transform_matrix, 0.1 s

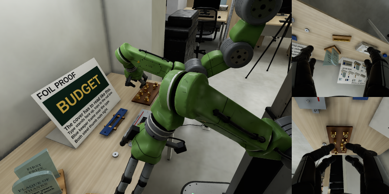R 510 -359 979, -13 -48 -87, 96 -28 1, 25, tips 18 -21 146, 18 20 147, -18 20 147, -18 -20 147. L 480 229 1080, 47 3 -88, -7 100 0, 126, tips 18 74 147, 18 -74 147, -18 -74 147, -18 74 147. Base. Camera 415 487 1478, 5 -82 -57, -100 -6 -1
right matrix: 0.242 0.961 -0.133 0.510 0.831 -0.276 -0.483 -0.359 -0.501 0.007 -0.865 0.979; gripper: 0.025; thumb: 0.018 -0.021 0.146; index: 0.018 0.020 0.147; middle: -0.018 0.020 0.147; ring: -0.018 -0.020 0.147
left matrix: -0.880 -0.070 0.470 0.480 -0.061 0.998 0.034 0.229 -0.471 0.001 -0.882 1.080; gripper: 0.126; thumb: 0.018 0.074 0.147; index: 0.018 -0.074 0.147; middle: -0.018 -0.074 0.147; ring: -0.018 0.074 0.147
base: 0.000 0.000 0.000

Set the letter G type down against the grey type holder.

right matrix: 0.227 0.965 -0.134 0.518 0.833 -0.263 -0.486 -0.409 -0.504 -0.001 -0.864 0.984; gripper: 0.024; thumb: 0.018 -0.020 0.146
left matrix: -0.880 -0.070 0.469 0.481 -0.061 0.998 0.035 0.229 -0.470 0.002 -0.882 1.080
